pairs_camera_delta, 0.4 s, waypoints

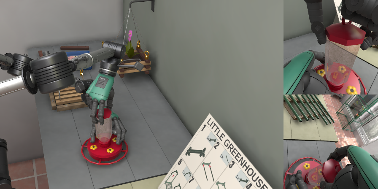R -128 69 1246, -4 83 56, -40 50 -77, 48, tips 18 20 124, 25 82 125, 6 83 125, -9 40 62, -21 39 56. L -127 162 1309, -8 98 -16, -98 -4 19, 77, tips 24 -1 125, 24 -93 125, 11 -93 124, -10 -41 64, -21 -40 58. Base. Camera 881, 2 -85 -53

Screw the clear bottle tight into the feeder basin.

R: position x=+0 y=+0 z=+3 rotation rx=-0.8 ry=+42.8 rz=+27.8 grip=-15 thumb thumb_x=-2 thumb_y=+30 thumb_z=-9 index index_x=-3 index_y=-18 index_z=-2 middle middle_x=+0 middle_y=-15 middle_z=-3 ring ring_x=+0 ring_y=+1 ring_z=-5 little little_x=+0 little_y=+1 little_z=-3 | L: position x=-3 y=+14 z=+9 rotation rx=+1.0 ry=-0.7 rz=+1.2 grip=-1 thumb thumb_x=-9 thumb_y=-2 thumb_z=+0 index index_x=+0 index_y=+0 index_z=+0 middle middle_x=-5 middle_y=+1 middle_z=+2 ring ring_x=+0 ring_y=+0 ring_z=+0 little little_x=+1 little_y=+0 little_z=-1 | base forward=+0 left=+0 turn_left=+0.0
